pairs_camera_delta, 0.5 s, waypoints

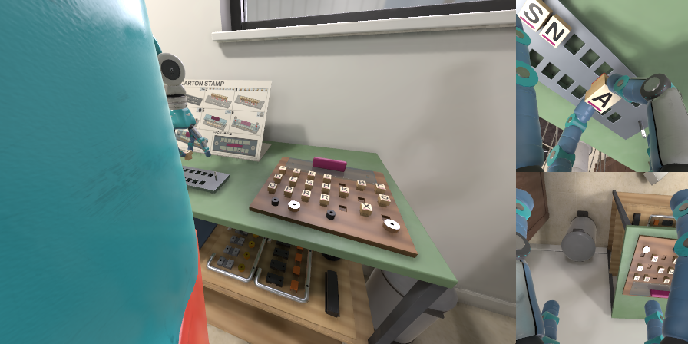R 377 -105 -57, 0 87 50, -50 -43 75, 126, tips 0 -73 123, 72 0 123, 0 72 123, -72 0 123. L -220 -65 529, 1 87 50, 33 -47 82, 18, tips 0 15 123, 80 0 121, 0 -17 123, -76 0 121. Base. Head 60 30. Camera 291, 0 -87 -50

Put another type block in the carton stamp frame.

R: position x=+0 y=+0 z=+0 | L: position x=-39 y=+24 z=+22 rotation rx=+0.0 ry=+0.0 rz=+0.1 grip=-15 thumb thumb_x=+0 thumb_y=-17 thumb_z=-10 index index_x=+4 index_y=+0 index_z=-3 middle middle_x=+0 middle_y=+26 middle_z=-16 ring ring_x=+0 ring_y=+0 ring_z=+0 | base forward=+0 left=+0 turn_left=+0.0
